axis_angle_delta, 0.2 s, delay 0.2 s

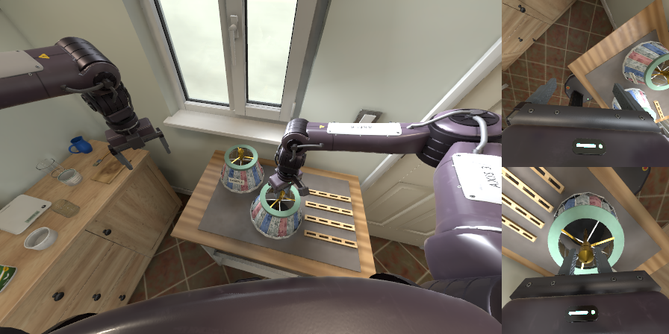R 445 -163 235, 0 0 -100, -40 92 0, 35. L 533 282 400, 0 0 -100, 49 -87 0, 110. Base. Camera 133 -7 807, 62 -7 -78, -11 -99 0

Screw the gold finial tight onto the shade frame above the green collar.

right position: 0.0 0.0 0.1; rotation: 0.00 0.00 1.00 51.6
left position: 0.0 0.0 0.0
base: 0.0 0.0 0.0
